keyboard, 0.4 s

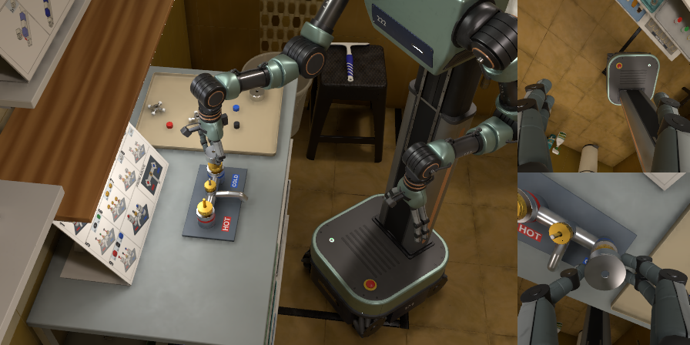R -134 1269 1152, 0 100 1, -44 -1 90, 41, tips 0 -29 145, 12 29 146, -12 29 146. L 387 1348 989, 0 100 2, -48 -2 88, 126, tips 0 75 145, 12 -74 147, -12 -74 147. Base. Camera 2244, 0 76 65, 100 1 0

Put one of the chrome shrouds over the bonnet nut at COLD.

R> d1 f12 x15
